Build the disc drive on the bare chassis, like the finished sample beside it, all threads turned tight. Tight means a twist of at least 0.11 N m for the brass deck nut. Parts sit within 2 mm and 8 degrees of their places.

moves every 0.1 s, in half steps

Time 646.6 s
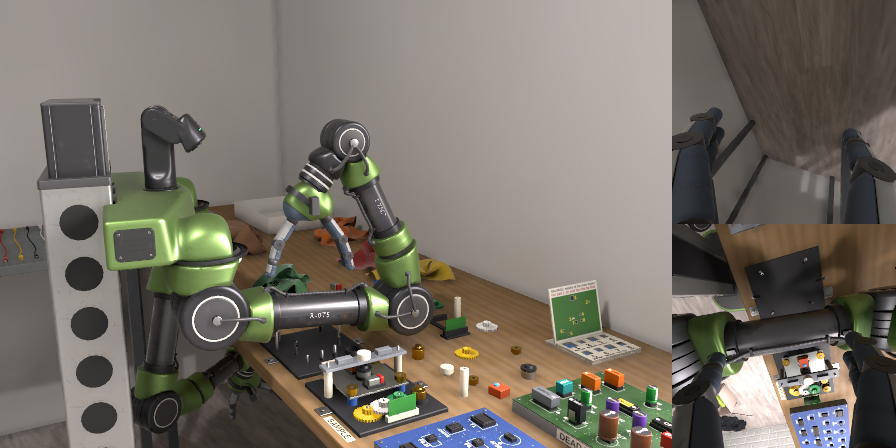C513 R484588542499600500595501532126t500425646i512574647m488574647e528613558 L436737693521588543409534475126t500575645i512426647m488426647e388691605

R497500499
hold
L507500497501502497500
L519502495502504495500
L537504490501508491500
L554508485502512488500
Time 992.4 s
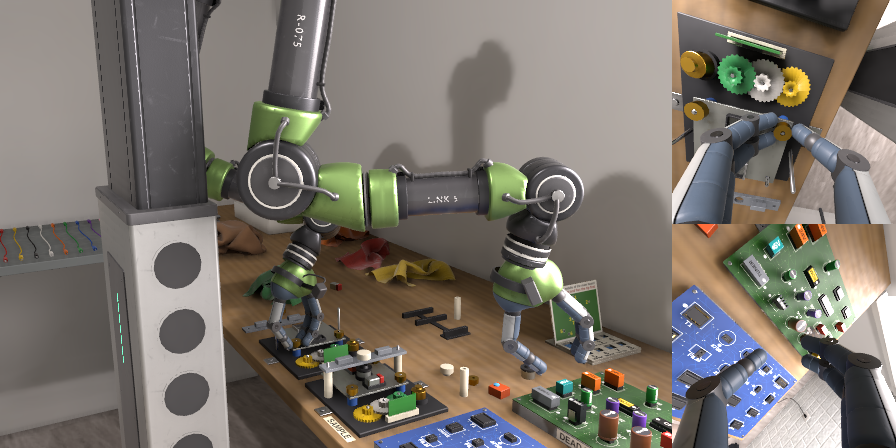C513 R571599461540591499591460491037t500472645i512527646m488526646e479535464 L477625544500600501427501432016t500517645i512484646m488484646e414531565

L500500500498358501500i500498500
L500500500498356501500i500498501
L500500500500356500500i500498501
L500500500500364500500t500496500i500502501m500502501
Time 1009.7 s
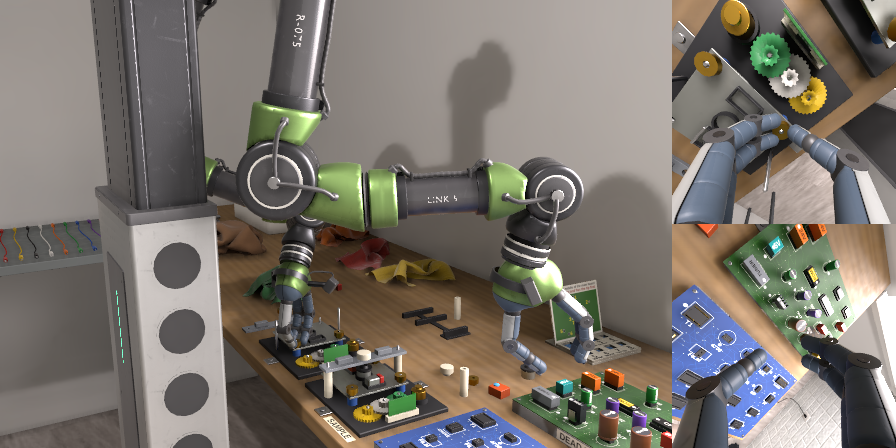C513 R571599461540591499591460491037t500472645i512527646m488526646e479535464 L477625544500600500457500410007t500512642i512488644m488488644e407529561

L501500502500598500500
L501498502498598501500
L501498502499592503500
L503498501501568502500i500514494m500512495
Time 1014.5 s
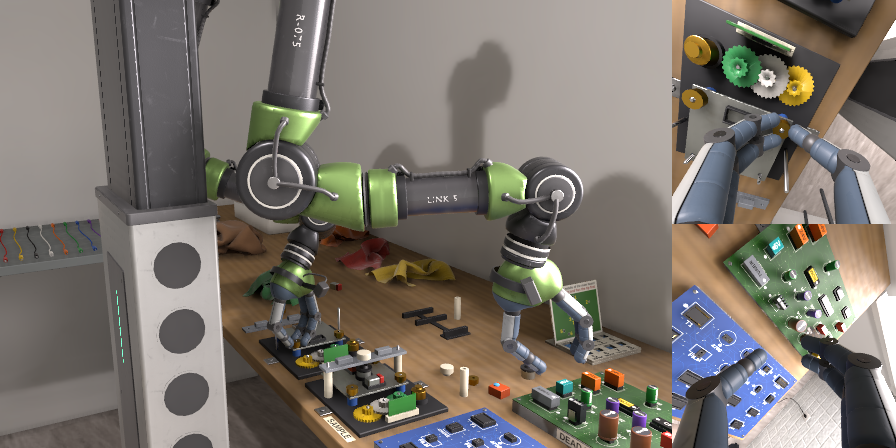C513 R571599461540591499591460491037t500472645i512527646m488526646e479535464 L476625545501600500424501435007t500513643i512486646m488492644e413531564

L504500499501550502500t500481491i500521491
hold
Lm500506497
hold
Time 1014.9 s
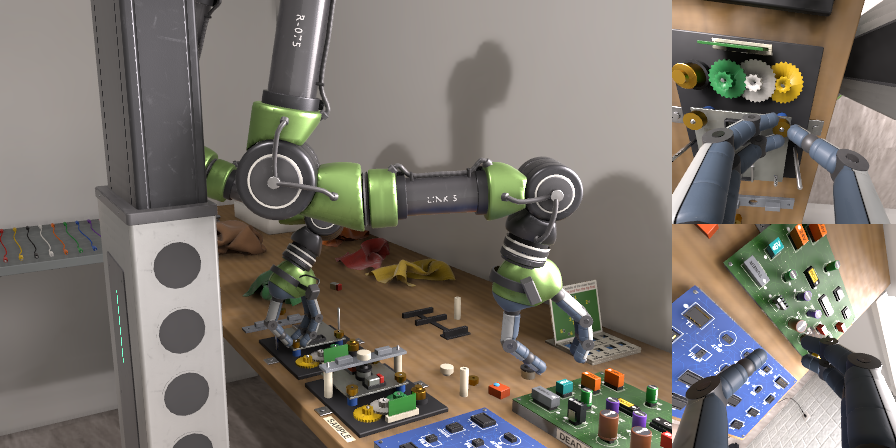C513 R571599461540591499591460491037t500472645i512527646m488526646e479535464 L476625545500600501412500453005t500512642i512486646m488494643e415532566

hold
L505500496498514501500i500522490m500505498
L505500496498526501500
L505500496500536500500
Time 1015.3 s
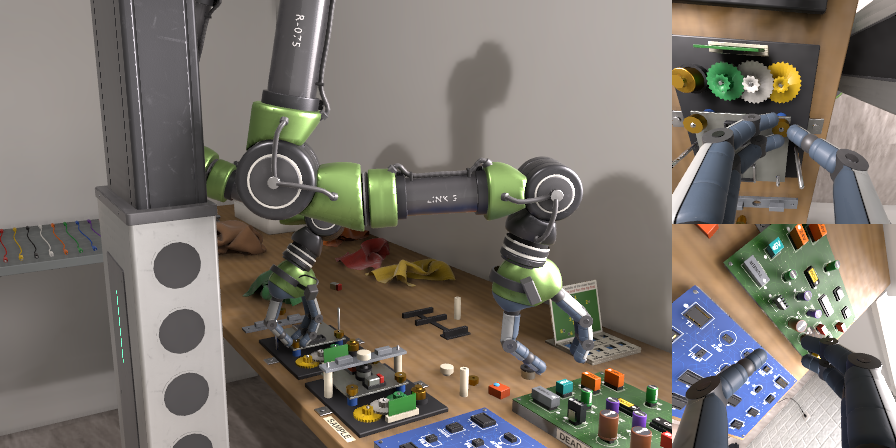C513 R571599461540591499591460491037t500472645i512527646m488526646e479535464 L476625545500600500409500459005t500512642i512486646m488494643e416532567

L505500496499540498500
L505500496499530498500
L505500496500520500500i500523489m500502499
L505500496500510500500i500524489m500499501
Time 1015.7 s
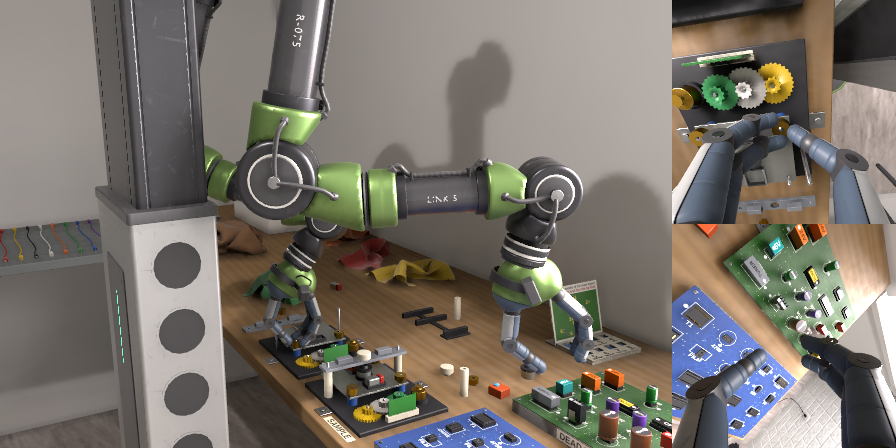C513 R571599461540591499591460491037t500472645i512527646m488526646e479535464 L476625545500600500403500475003t500512642i512486646m488497642e418532568

Lt500486494i500518492
L504500494499500498500t500495498i500506498m500499500
L504500494499496498500t500501500i500499500
Lt500502500i500498500m500498500
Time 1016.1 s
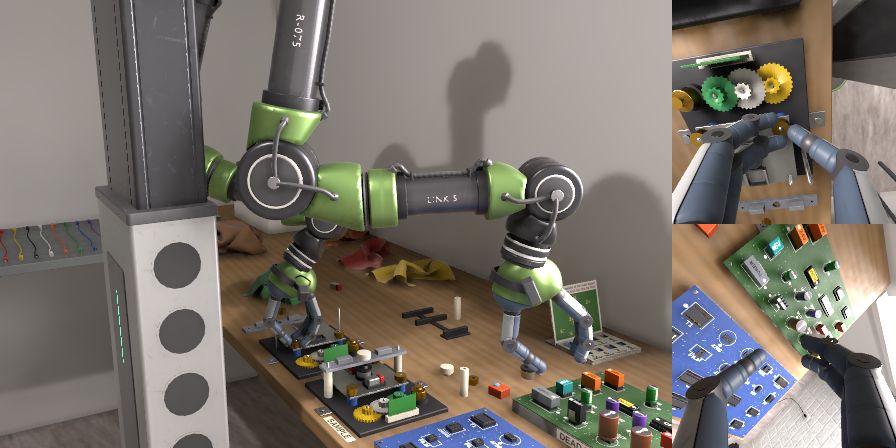C513 R571599461540591499591460491037t500472645i512527646m488526646e479535464 L476625545500600501403500476005t500513643i512485646m488497642e418532568

Lt500503500i500497500m500496500
hold
Lm500495501
Lt500499500m500495502
Lm500494503
L507488495t500503501i500495501m500484505
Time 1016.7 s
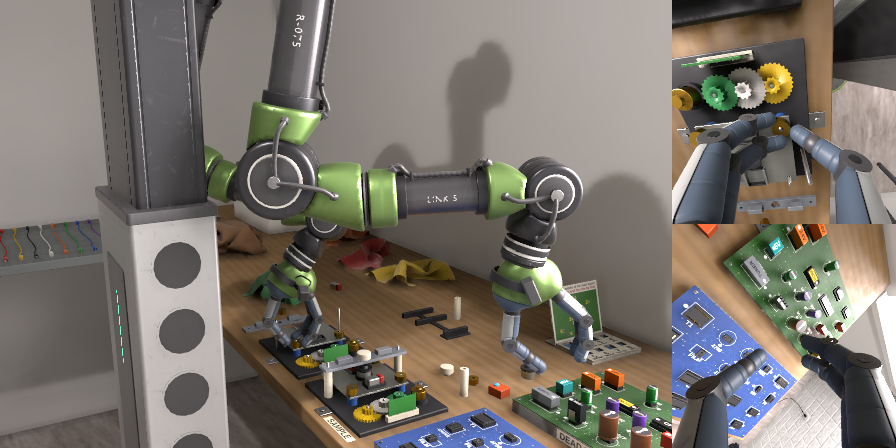C513 R571599461540591499591460491037t500472645i512527646m488526646e479535464 L476625545500600500403500475008t500515643i512482646m488496640e418532568

L509464494497498499500t500506502i500494501m500478506
L530438484498486494500t500506502i500496500m500475506
L562418471497468493500t500505501i500499500m500486503
L598420459497448493500t500503501m500499501
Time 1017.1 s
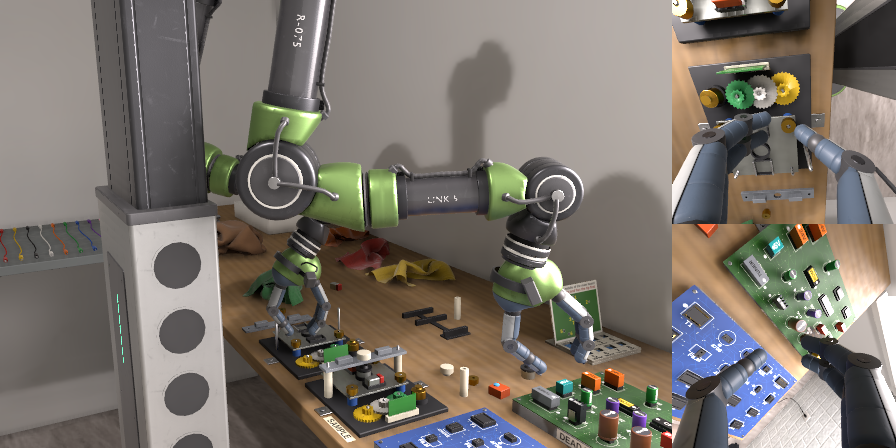C513 R571599461540591499591460491037t500472645i512527646m488526646e479535464 L480617543502600499405502469028t500521645i512478646m488474647e417532568

L628436449500434496500m500504500
L644458441502426499500
L656474436503422501500
L657486434503420501500
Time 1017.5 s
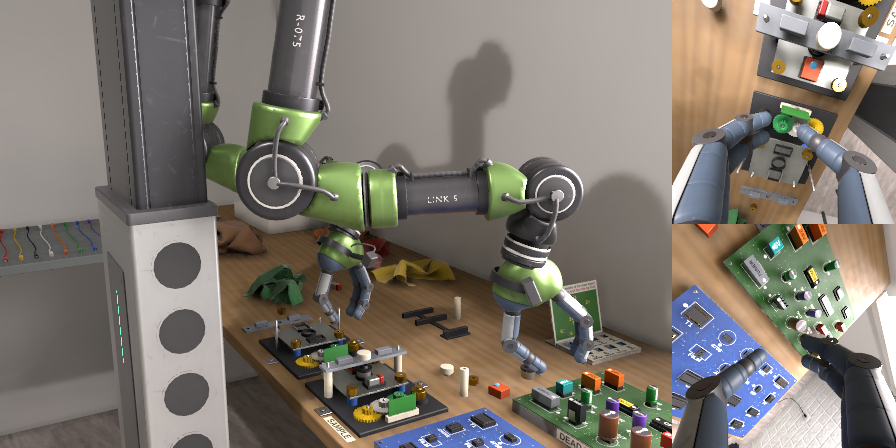C513 R571599461540591499591460491037t500472645i512527646m488526646e479535464 L503609535504600502425504434028t500523645i512478646m488477647e432536564

L657494434504418500500
L657500434504418499500
L655506435504418499500
L648514439503422497500
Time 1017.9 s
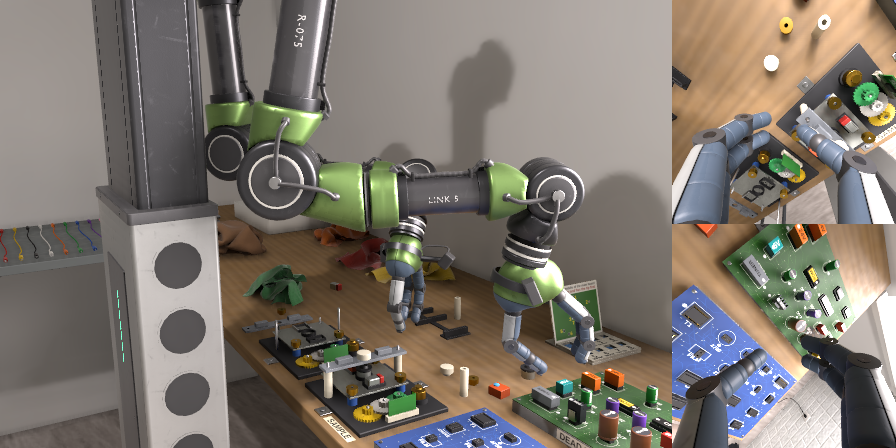C513 R571599461540591499591460491037t500472645i512527646m488526646e479535464 L530609524501600506462506408028t500523645i512478646m488477647e453538559

L635522444503428497500
L615534453503440497500
L589548463503452497500
L560554476501466497500
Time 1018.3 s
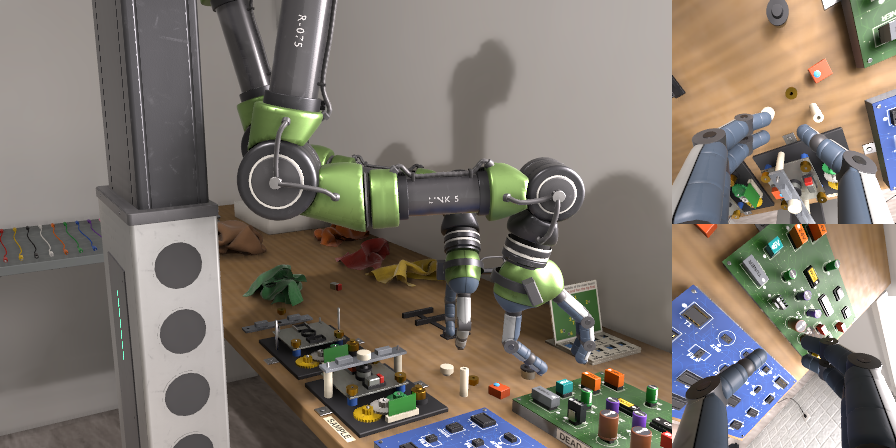C513 R572599461540592499591460491037t500472645i512527646m488526646e479535464 L550614516499600508498508400028t500523645i512478646m488477647e471534553

L532550488
L512538497501492497500
L502522499
L498512501
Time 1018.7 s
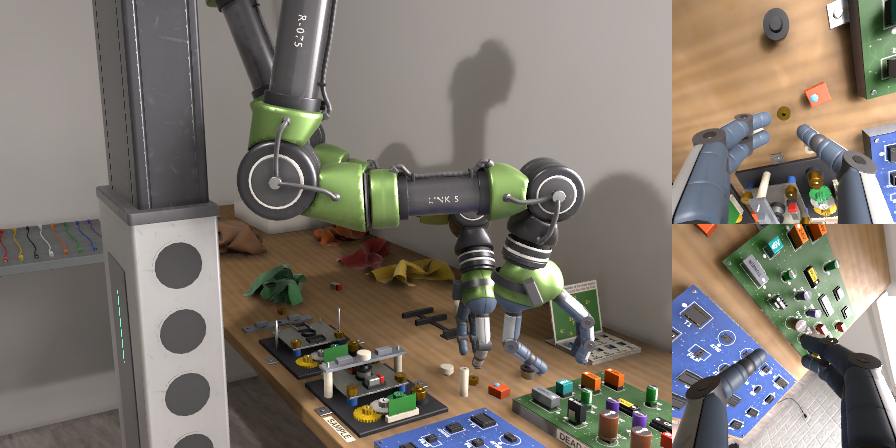C513 R571599461540592499591460491037t500472645i512527646m488526646e479535464 L555621514499600509507509401028t500523645i512478646m488477647e477533551

L498504501
hold
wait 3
L496498501
L494496502
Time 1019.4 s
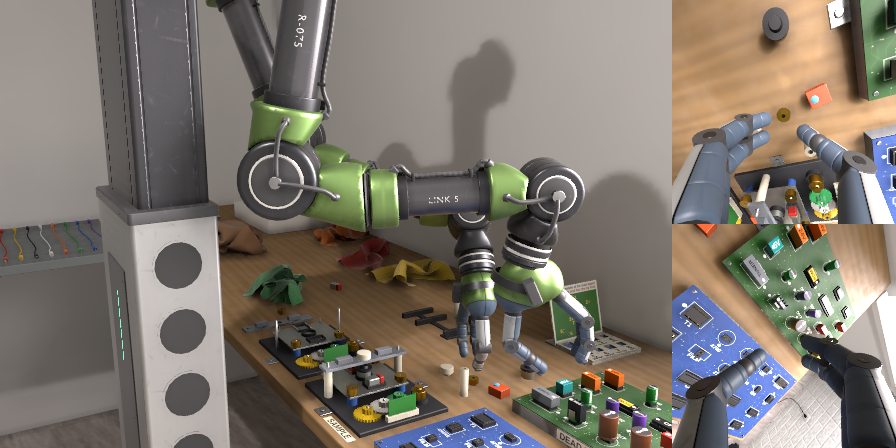C513 R571599461540592499591460491037t500472645i512527646m488526646e479535464 L555621514499600509507509401028t500523645i512478646m488477647e477532551

hold
L496498501
hold
hold
L499518503
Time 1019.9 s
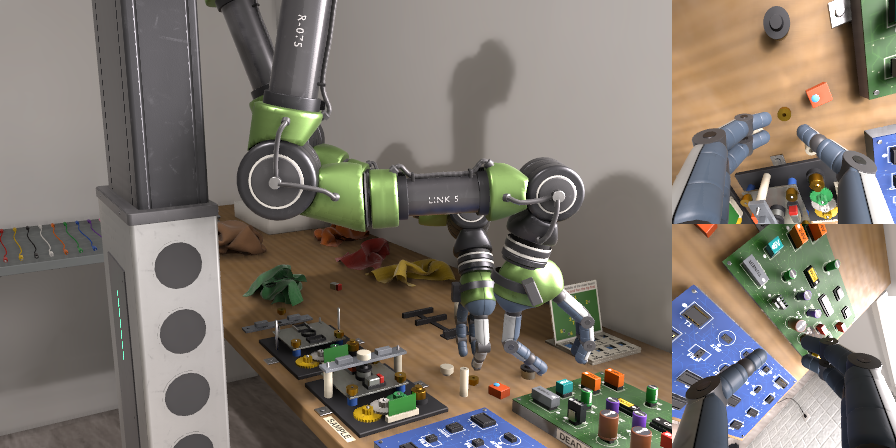C513 R571599461540592499591460491037t500472645i512527646m488526646e479535464 L554621515499600509507509401028t500523645i512478646m488477647e477533551

L500534504
L500546504
L501544504
L499538503
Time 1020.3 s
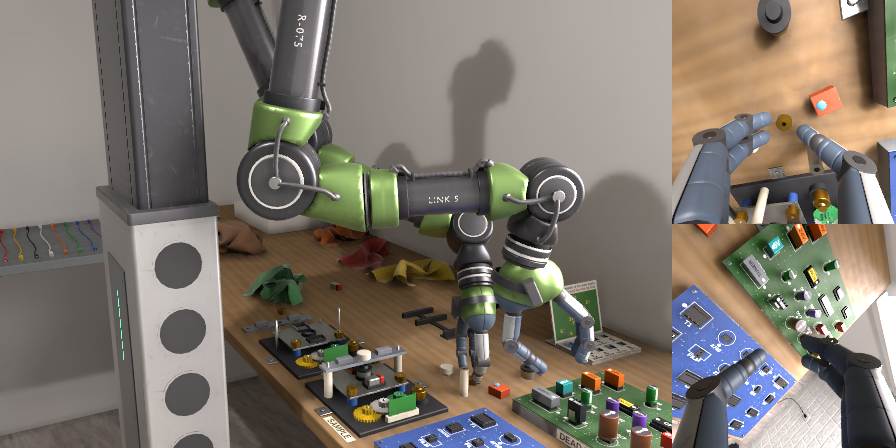C513 R571599461540592499591460491037t500472645i512527646m488526646e479535464 L555628515499600509506509401028t500523645i512478646m488477647e480531550

L499528503t500496500i500504500m500505500
Lt500495500
Li500504500m500505500
L496502501t500496500i500504500m500506500
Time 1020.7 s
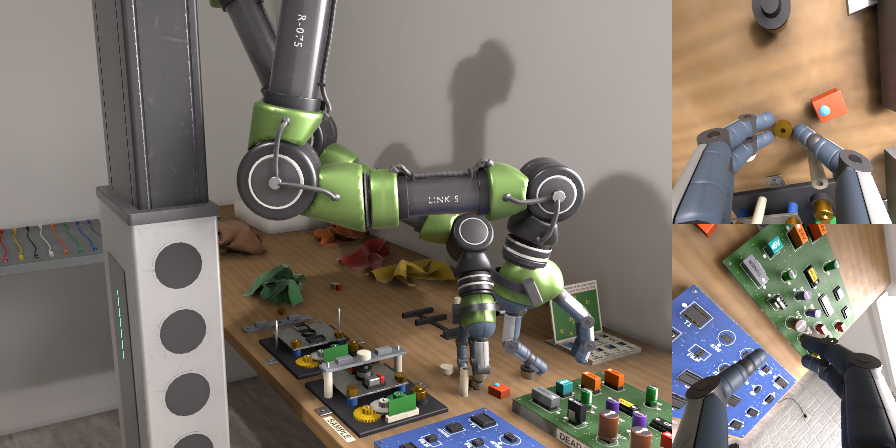C513 R571599461540591499591460491037t500472645i512527646m488526646e479535464 L555631515499600509507509401019t500519645i512482646m488482647e483530550

Lt500496500i500504500m500505500
Lt500496500i500504500m500506500
Lt500496500i500504500m500506500
Lt500496500i500504500m500506499
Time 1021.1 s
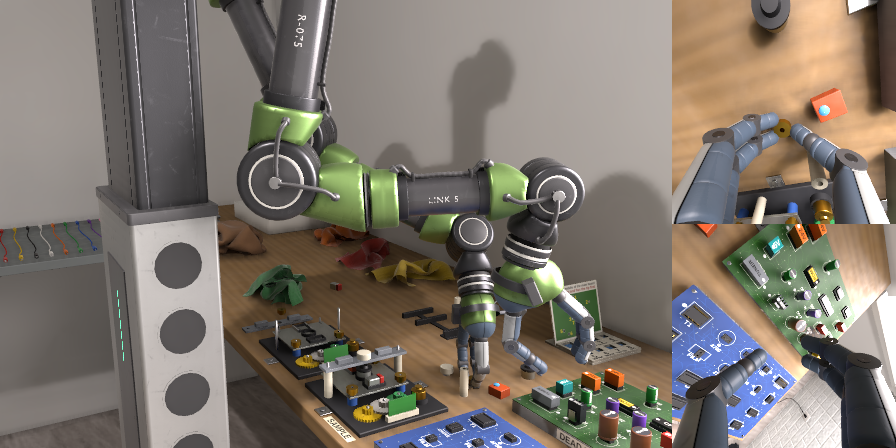C513 R571599461540592499591460491037t500472645i512527646m488526646e479535464 L555631515499600509507509401011t500515645i512486647m488488647e483530550

Lt500501500i500502500m500500499
Lt500497499i500502499m500503498
Lt500494497i500504498m500506497
Lt500491497i500505498m500508498
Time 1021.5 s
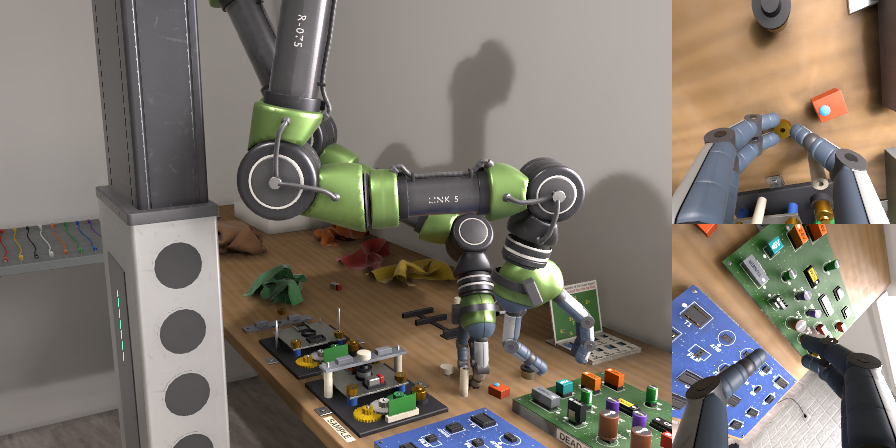C513 R572599461540592499591460491037t500472645i512527646m488526646e479535464 L555631515499600509507509401010t500515645i512487646m488489646e483530550

Lm500507498
Li500505498
hold
hold
L498486501
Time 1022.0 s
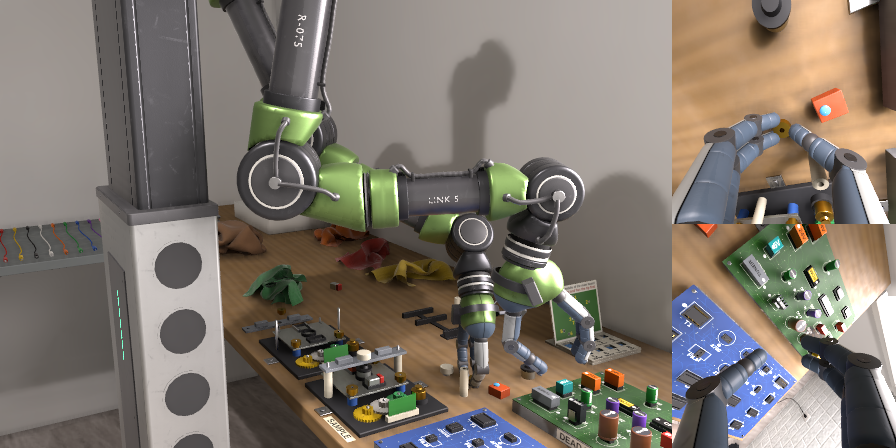C513 R571599461540591499591460491037t500472645i512527646m488526646e479535464 L555631515499600509507509401009t500514645i512487646m488489647e483530550

L498470501
L498448501
L493434503
L478432511500502500500
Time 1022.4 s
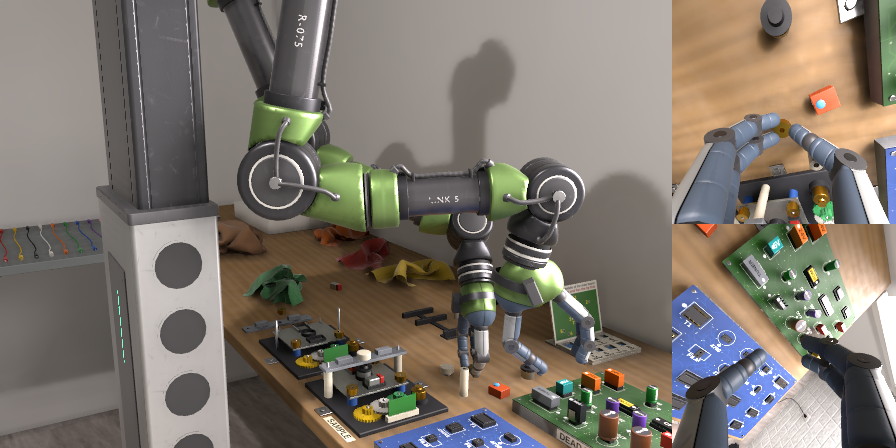C513 R572599461540592499591460491037t500472645i512527646m488526646e479535464 L555624515500600509506509401009t500514645i512487646m488489647e478532551

L461440522500506500500
L440452532500510500500
L423462544500512500500
L403470553500516500500
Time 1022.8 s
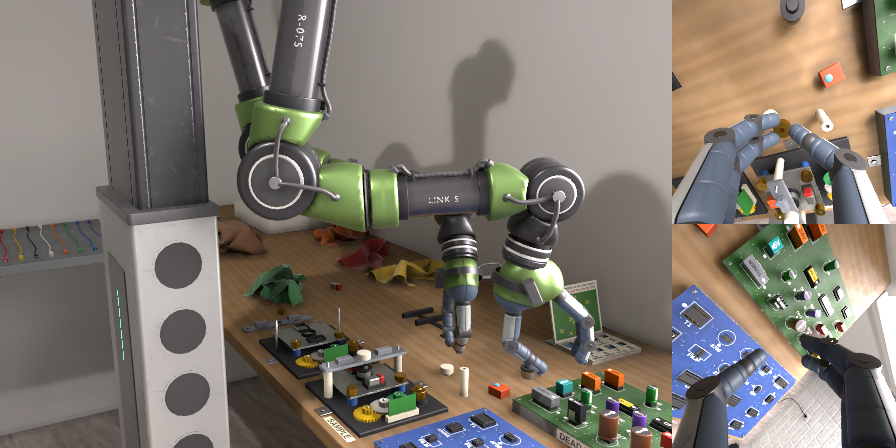C513 R571599461540592499591460491037t500472645i512527646m488526646e479535464 L547616520500600509502509400009t500514645i512487646m488489647e466536555

L389478561500518500500
L375486569500522500500
L363492573500524500500
L359494577502524499500
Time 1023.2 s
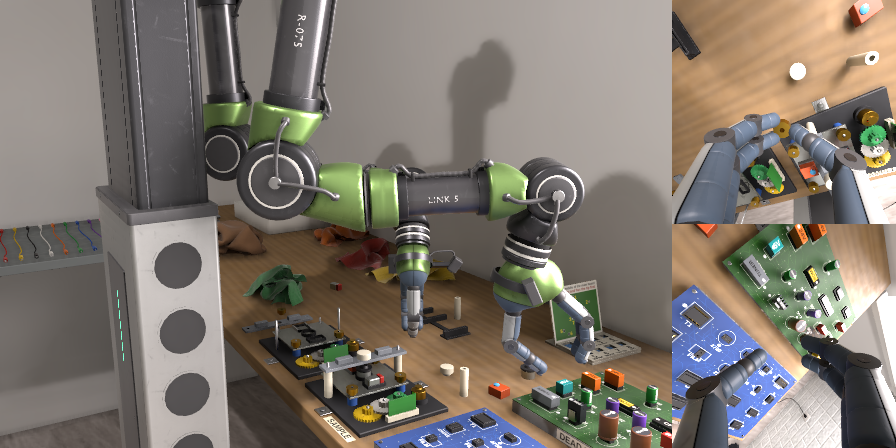C513 R571599461540591499591460491037t500472645i512527646m488526646e479535464 L527613530502600508490508401009t500514645i512487646m488489647e446538561

L357496578502524499500
L359498577503524501500
L358500576501524502500
L358502576501524502500
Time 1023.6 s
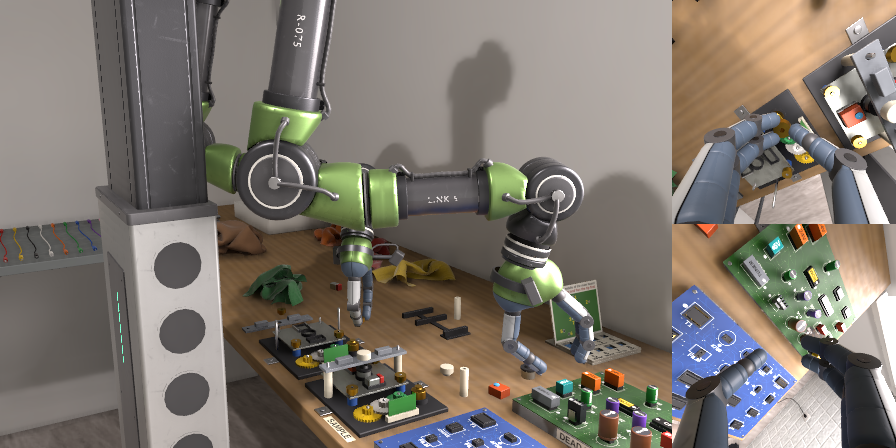C513 R571599461540591499591460491037t500472645i512527646m488526646e479535464 L504613543503600508477509403009t500514645i512487646m488489647e423534563

L360502575500524500500
L370502569502522499500
L382504562502520499500
L398506553503516501500
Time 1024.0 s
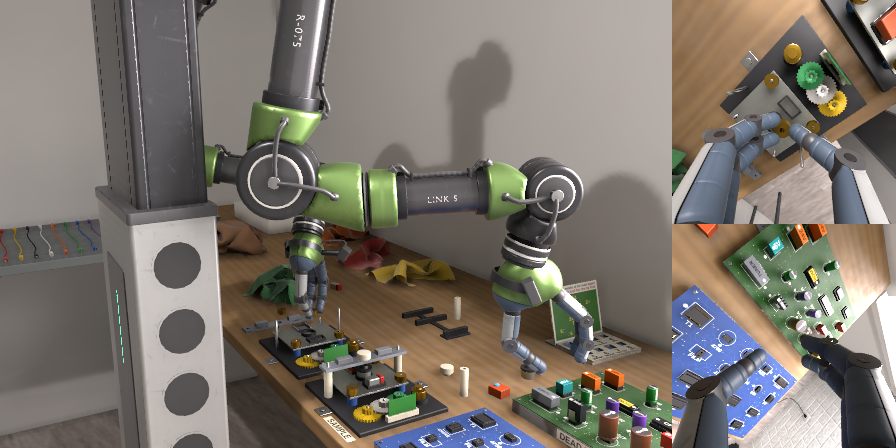C513 R571599461540591499591460491037t500472645i512527646m488526646e479535464 L482613555505600508465509407009t500514645i512487646m488489647e405527554

L413508547503514501500
L427516539503512501500
L442524532501510502500
L461532520
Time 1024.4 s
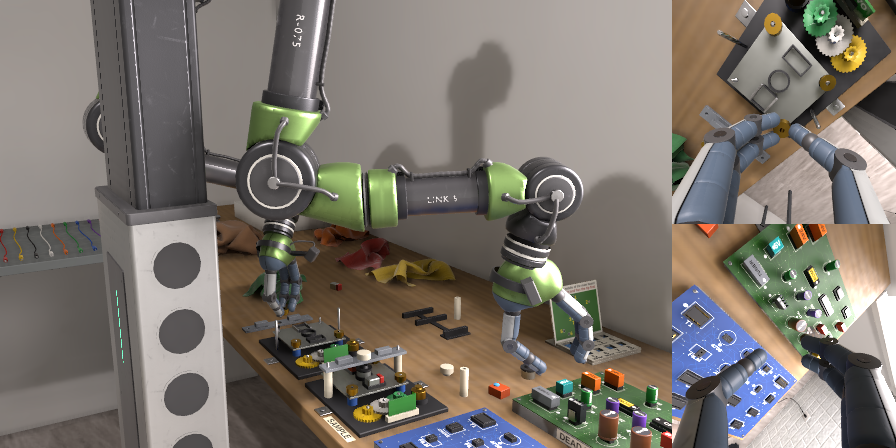C513 R571599461540591499591460491037t500472645i512527646m488526646e479535464 L469615561505600508458509410009t500514645i512487646m488489647e402523539

L478532511
L491524506
L499514503
hold
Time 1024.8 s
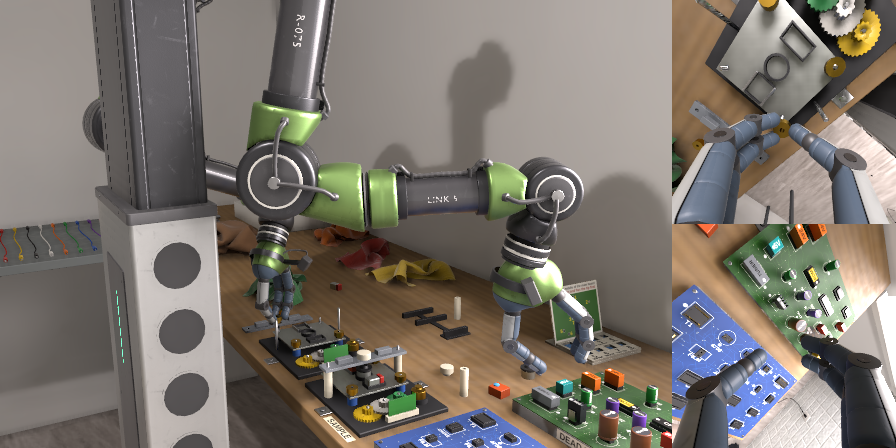C513 R571599461540591499591460491037t500472645i512527646m488526646e479535464 L466620563505600508457509410009t500514645i512487646m488489647e405523535

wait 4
L500500500
hold
hold
L503502501
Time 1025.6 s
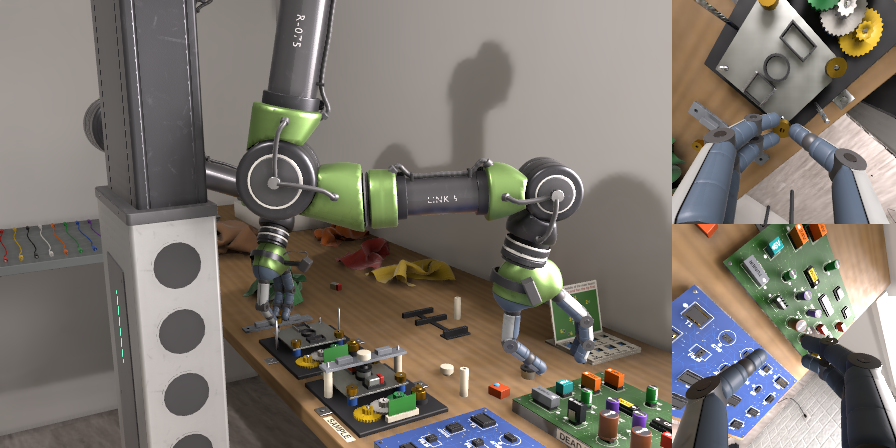C513 R571599461540591499591460491037t500472645i512527646m488526646e479535464 L466620563505600508457509410009t500514645i512487646m488489647e405524536

L503504501
L503506501
L501506502
L501508502502502499500
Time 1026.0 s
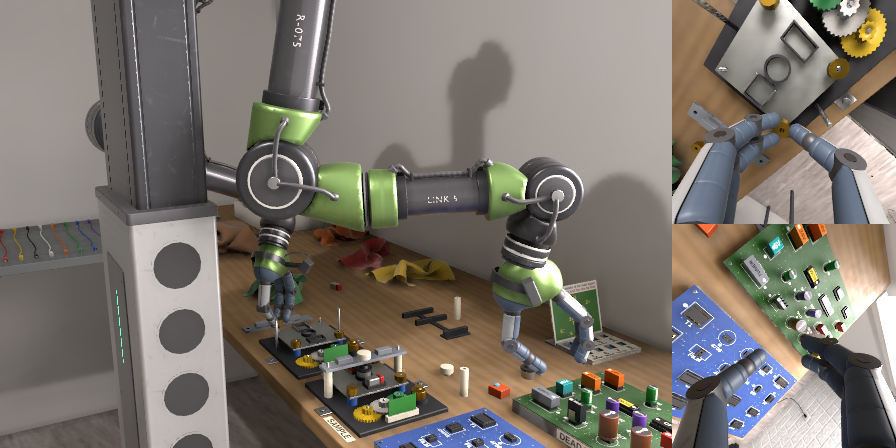C513 R571599461540591499591460491037t500472645i512527646m488526646e479535464 L467621563505600508457509410009t500514645i512487646m488489647e405524536

L500510500
L500510500
L500510500500500500500
L500508500
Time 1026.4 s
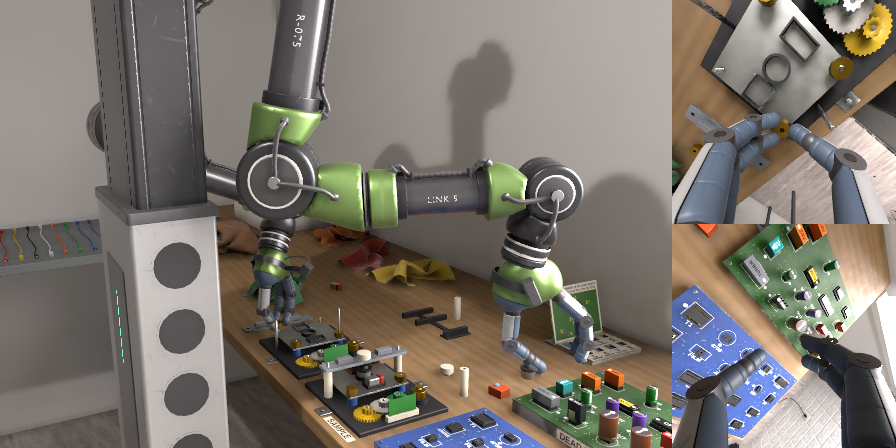C513 R571599461540591499591460491037t500472645i512527646m488526646e479535464 L467623563505600508456510411009t500514645i512487646m488489647e405524537

hold
hold
hold
L500504500t500492497i500507498m500508497
L500508500500508500500t500489495i500508496m500510496
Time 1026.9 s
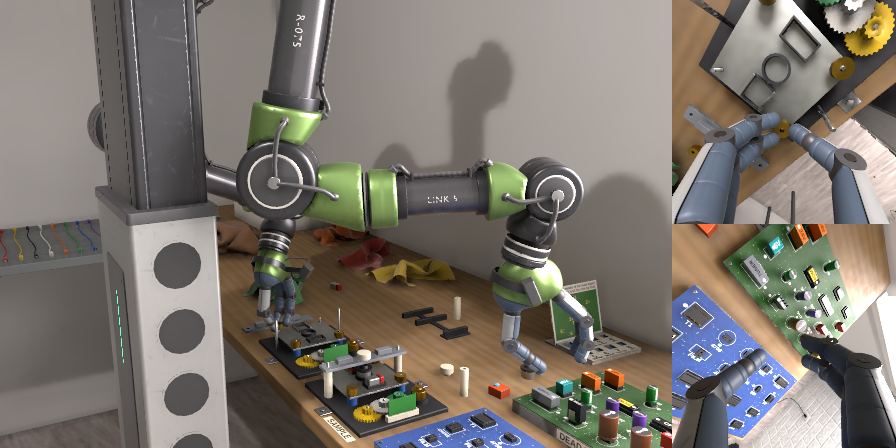C513 R571599461540591499591460491037t500472645i512527646m488526646e479535464 L467623563505600508456510411009t500514645i512487646m488489647e406525537

L498508501500546500500i500509496
L499504503500590500500
L500500504500624500500i500509497m500511496
L500500504500640500500
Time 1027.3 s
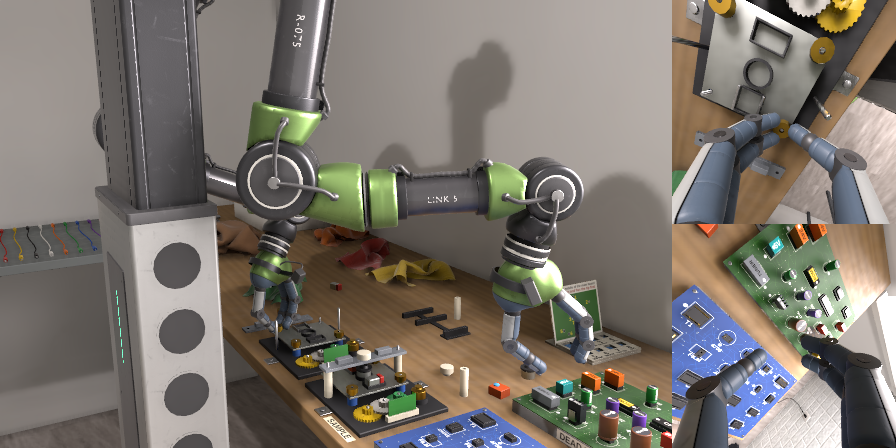C513 R571599461540591499591460491037t500472645i512527646m488526646e479535464 L467624563508599506425510435008t500513644i512487646m488489647e405526544

L501498504501646502500
L501498504501646502500
L503498503501646502500
L503500503500648500500
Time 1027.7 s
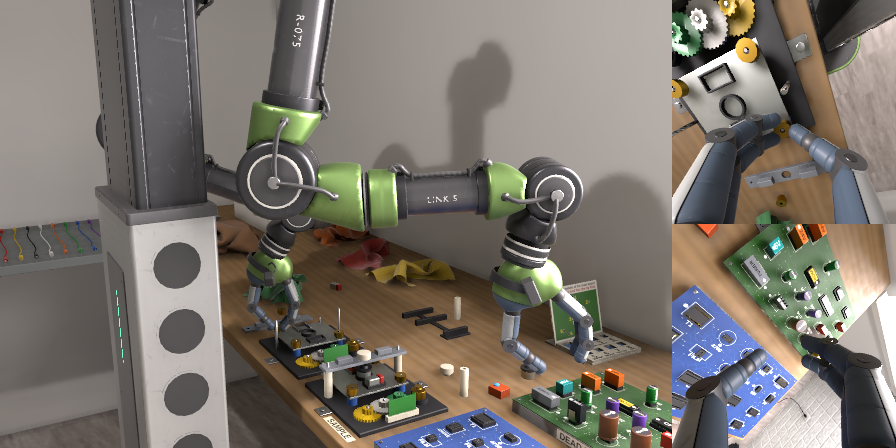C513 R571599461540591499591460491037t500472645i512527646m488526646e479535464 L467624564510600498401510511008t500514645i512488646m488490647e403526558

L505498502500648500500
L505498502502640499500
L504498500502602499500
hold
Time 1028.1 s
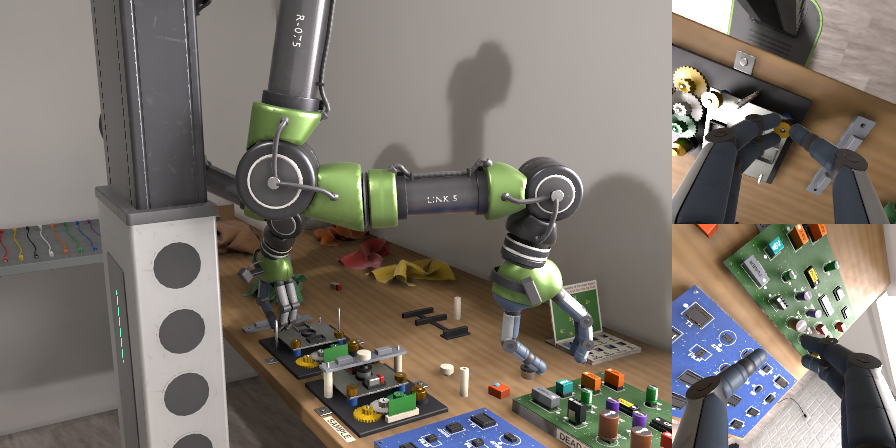C513 R571599461540591499591460491037t500472645i512527646m488526646e479535464 L467624564506600492437510577008t500514645i512488646m488490647e402525571

hold
L502498499500506500500
hold
hold
